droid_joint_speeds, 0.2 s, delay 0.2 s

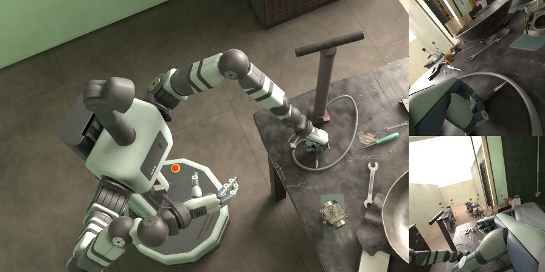R joints 152 43 84 80 45 -46 10, 429 -81 1441, -18 89 -43, 98 20 2, 81, tips 13 -10 103, 18 89 104, 3 90 105, -11 90 102. L joints 132 18 0 99 3 6 8, 595 279 898, 8 -24 -97, -94 -35 1, 0, tips 15 -28 91, 16 -45 92, 5 -37 56, -8 -34 50. Torso joints 702. Camera 717 -360 2584, -28 30 -91, 90 41 -15

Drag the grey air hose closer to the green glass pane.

[0.00, 0.01, 0.00, 0.00, 0.00, 0.00, 0.00, 0.00, 0.000, 0.000, 0.000, 0.000, 0.000, 0.000, 0.000, 0.000, 0.000, 0.000, 0.000, 0.000, 0.20, -0.10, 0.05, 0.11, 0.20, -0.07, 0.24, 1.00, 0.000, 0.000, 0.000, 0.000, 0.000, 0.000, 0.000, 0.000, 0.000, 0.000, 0.000, 0.000, 0.000]
